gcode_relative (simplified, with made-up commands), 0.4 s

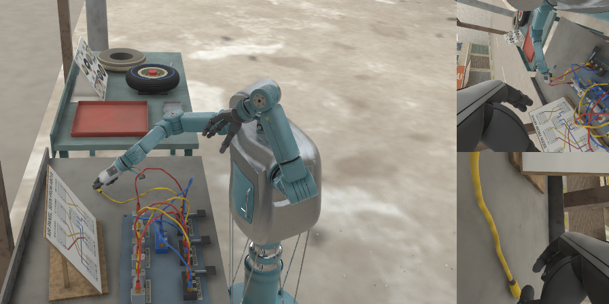R 625 -354 881, 20 -55 -81, 94 35 0, 14, tips 18 27 107, 17 67 108, 6 44 74. L 388 276 1392, 58 5 -81, 0 100 6, 96, tips 15 12 123, 21 -106 124, 4 -106 125. Base. Camera 944 1572 2153, -37 -79 -49, -92 39 7

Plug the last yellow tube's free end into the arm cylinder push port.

T1 G91 G1 X1.2 Y-3.1 Z-6.2 A-0.3 B0.0 C0.1 S13.2
